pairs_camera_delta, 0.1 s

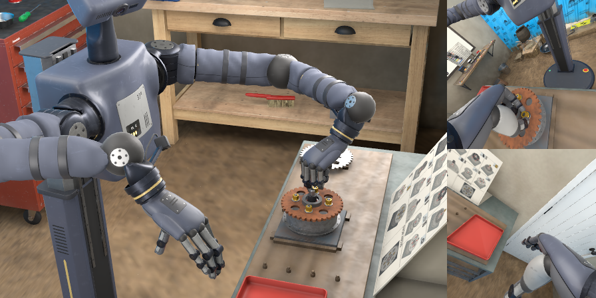R -62 190 1165, 4 88 48, 91 17 -38, 96, tips 15 -12 123, 21 106 124, 4 106 125, -13 107 122, -28 104 102. L 225 90 1609, 4 88 48, 91 -22 34, 4, tips 15 -33 124, 15 -60 126, 6 -44 74, -10 -40 66, -22 -39 60. Base. Camera 1826, -4 -88 -48

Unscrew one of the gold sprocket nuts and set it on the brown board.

R: position x=+0 y=+0 z=+0 | L: position x=+0 y=+1 z=+0 rotation rx=-0.2 ry=-5.7 rz=-3.1 grip=-4 thumb thumb_x=+0 thumb_y=-2 thumb_z=+1 index index_x=+0 index_y=+1 index_z=+0 middle middle_x=+0 middle_y=+1 middle_z=+0 ring ring_x=+0 ring_y=+0 ring_z=-1 little little_x=+0 little_y=+0 little_z=+0
